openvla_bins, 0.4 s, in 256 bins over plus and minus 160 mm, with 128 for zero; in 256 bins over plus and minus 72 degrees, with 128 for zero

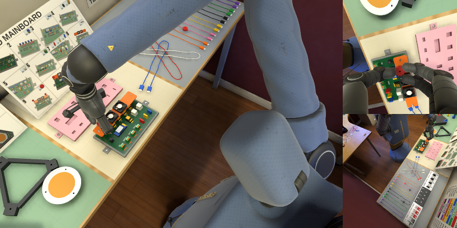R -245 30 879, -2 52 86, -64 -66 39, 13, tips 0 -20 159, 15 14 160, -15 16 160. Base. Camera 1618, 3 -52 -85

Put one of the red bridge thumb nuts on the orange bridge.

121 140 136 128 126 126 0 128 128 128 128 128 128 128 128 128 128 128 128
